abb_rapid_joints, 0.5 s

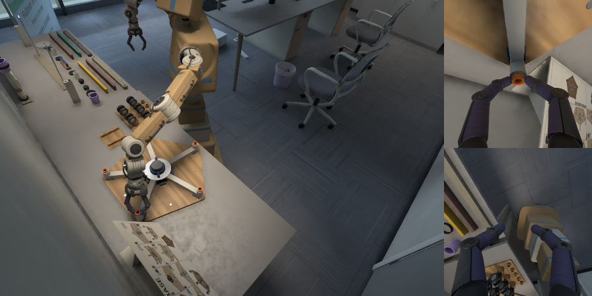R joints 133 57 -128 129 -75 16 -29, 303 -361 189, 0 0 -100, -100 -9 0, 46, tips 0 -31 146, 0 31 147. L joints 87 63 -122 32 -51 10 48, 353 790 72, 12 38 -92, -92 38 4, 20, tips 0 19 146, 0 -17 147. Torso joints 503. Base. Camera 194 1295 1067, -22 -61 -76, -97 24 9
T_ROB_R: MoveAbsJ [133.3,57.3,-128.4,128.7,-75.4,15.7,-29.0], vmax, fine, tool0;
T_ROB_R: g_MoveTo 45.7;
T_ROB_R: Set_thumb [0.0,-31.3,146.3];
T_ROB_R: Set_index [0.0,31.1,146.9];
T_ROB_L: MoveAbsJ [87.2,63.1,-122.3,32.3,-51.3,10.0,47.9], vmax, fine, tool0;
T_ROB_L: g_MoveTo 20.0;
T_ROB_L: Set_thumb [0.0,19.3,146.0];
T_ROB_L: Set_index [0.0,-17.3,146.6];
Set_torso [503.0];
Set_base [0.0,0.0,0.0];

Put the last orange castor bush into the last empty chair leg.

T_ROB_R: MoveAbsJ [133.3,57.3,-128.4,128.7,-75.4,15.8,-29.0], vmax, fine, tool0;
T_ROB_R: g_MoveTo 45.6;
T_ROB_R: Set_thumb [0.0,-31.4,146.2];
T_ROB_R: Set_index [0.0,30.9,146.9];
T_ROB_L: MoveAbsJ [86.2,62.7,-122.1,31.6,-50.6,10.4,48.3], vmax, fine, tool0;
T_ROB_L: g_MoveTo 17.8;
T_ROB_L: Set_thumb [0.0,19.5,146.1];
T_ROB_L: Set_index [0.0,-16.9,146.2];
